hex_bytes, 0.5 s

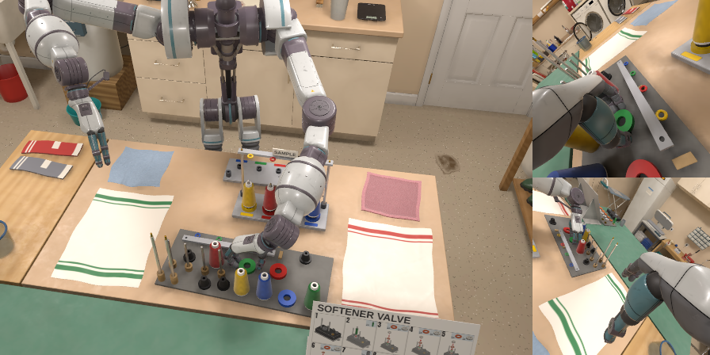R -526 1035 1210, 0 100 0, 38 0 -93, 119, tips 21 -14 152, 30 130 154, 6 130 155. L -49 1342 978, 0 100 0, 97 0 -23, 53, tips 21 -19 153, 34 -92 155, 9 -94 154. Base. Camera 1372, 1 69 72, 100 -1 0

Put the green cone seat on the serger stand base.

8008008008008008000008008008008008008008008008008177F3717800800800B378037997F07F784D7EF80184E7F3800800800
